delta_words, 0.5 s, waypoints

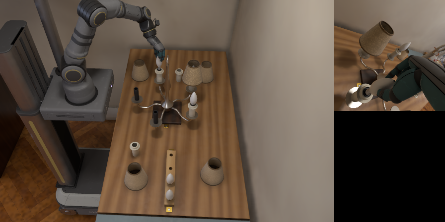R -31 914 1135, 0 100 0, 62 0 -79, 13, tips 13 21 104, 13 55 105, 6 38 53. Base. Camera 1165, 0 76 65, 100 -1 0

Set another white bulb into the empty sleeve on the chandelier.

R down 14 away 1 tipaway 0 close 13t501511497i501489497m500500501 B500500500
